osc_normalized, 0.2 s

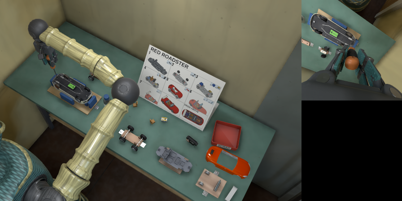R 632 209 1002, 1 3 -100, -15 99 3, 28. Camera -39 -687 2355, 45 22 -87, 47 -88 1

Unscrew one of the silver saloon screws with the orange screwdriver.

[0.004, -0.002, 0.000, 0.000, 0.000, 0.000, 0.65]
